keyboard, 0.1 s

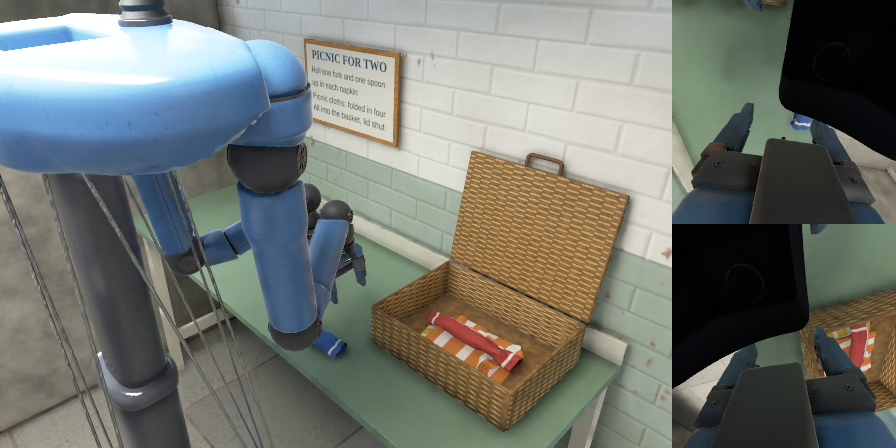R 7 773 1103, 10 99 9, 78 -13 61, 83. L -67 772 1198, 11 99 8, -78 13 -62, 83. Base. Camera 1772, -1 47 88, 100 3 0

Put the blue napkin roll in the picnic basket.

R> a10 f9 k1 e1 j1 L> a9 f10 w2 k1 e1 j1
